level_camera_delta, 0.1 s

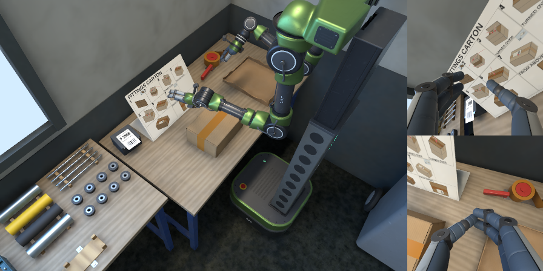R 119 1114 1314, -48 86 14, 26 0 96, 0, tips 0 -4 145, 12 5 146, -12 4 146. L -145 1125 1039, -85 30 45, 44 85 28, 39, tips 0 29 145, 12 -27 147, -12 -28 147. Base. Camera 1368, 0 82 58, 100 -1 0

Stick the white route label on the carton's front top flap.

R499500499500500500500t500502500i500499500m500497499 L499500499500500500501t500500500i500500500m500500500 B484556485
